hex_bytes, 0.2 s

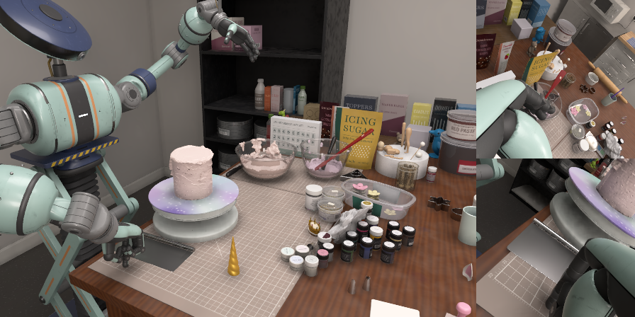R -271 536 706, 0 100 1, 42 -1 91, 0, tips 21 44 80, 17 48 125, 6 43 75, -10 40 66. L 11 97 1278, 11 52 -85, -86 -38 -35, 96, tips 15 12 123, 21 -106 124, 4 -106 125, -13 -107 122. Camera 553, 0 36 93, 100 1 0

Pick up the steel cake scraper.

80780F7847E07F281CFFF8008008008007E67FA800800800800800800800800800800800800000800800800800800800800800800800800800
